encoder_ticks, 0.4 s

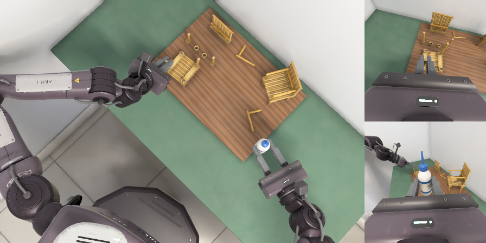R joints -5 61 10 126 -40 18 -116, 482 -153 205, 49 85 -18, 87 -50 0, 31. L joints 82 67 -93 123 -39 -43 -58, 568 204 91, 79 -8 -61, -7 -100 4, 7. Torso joints 626. Base. Camera 234 -62 1330, 17 10 -98, 55 -84 0
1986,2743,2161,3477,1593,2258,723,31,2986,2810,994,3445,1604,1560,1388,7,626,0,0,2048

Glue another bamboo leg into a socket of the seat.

1985,2743,2162,3477,1593,2258,723,27,2980,2811,990,3445,1618,1557,1378,0,626,0,0,2048
